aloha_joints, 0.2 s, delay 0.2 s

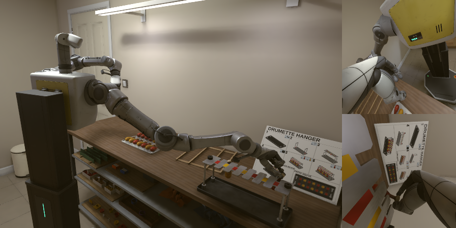R joints -8 58 52 49 33 -35 -58, 175 -1093 174, -28 -73 -62, 93 -36 1, 7, tips 16 34 134, 16 67 136, 7 47 72, -11 45 64. L joints 97 40 -66 121 132 -64 -45, 374 -68 388, 0 0 -100, 79 61 0, 35, tips 14 -25 134, 25 -77 136, 7 -76 135, -11 -44 71. Torso joints 875. Base. Camera -832 -964 691, 89 36 -27, 38 -92 2
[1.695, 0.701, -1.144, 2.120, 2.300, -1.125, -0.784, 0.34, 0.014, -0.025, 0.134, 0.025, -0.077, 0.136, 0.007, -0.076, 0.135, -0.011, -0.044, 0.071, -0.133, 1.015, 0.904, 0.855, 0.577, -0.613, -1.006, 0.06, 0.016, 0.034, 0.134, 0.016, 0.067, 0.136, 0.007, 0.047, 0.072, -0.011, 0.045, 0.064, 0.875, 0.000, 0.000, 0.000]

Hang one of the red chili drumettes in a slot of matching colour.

[1.695, 0.700, -1.144, 2.119, 2.300, -1.125, -0.784, 0.34, 0.014, -0.025, 0.134, 0.025, -0.077, 0.136, 0.007, -0.076, 0.135, -0.011, -0.043, 0.070, -0.219, 0.969, 0.954, 0.967, 0.587, -0.650, -0.991, 0.00, 0.017, 0.039, 0.133, 0.018, 0.062, 0.135, 0.007, 0.047, 0.073, -0.011, 0.045, 0.064, 0.875, 0.000, 0.000, 0.000]
